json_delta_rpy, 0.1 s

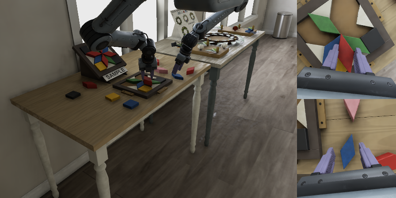R 299 -225 52, 37 7 -93, 19 -98 0, 60. L 343 2 75, 30 -27 -91, -66 -75 0, 39. Base. Camera -481 926 603, 58 -66 -48, -76 -65 -2

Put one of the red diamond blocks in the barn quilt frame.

{"right": {"position": {"x": 0.0, "y": 0.0, "z": -2.0}}, "left": {"position": {"x": 0.1, "y": -0.2, "z": -1.1}, "grip": 0.32}}
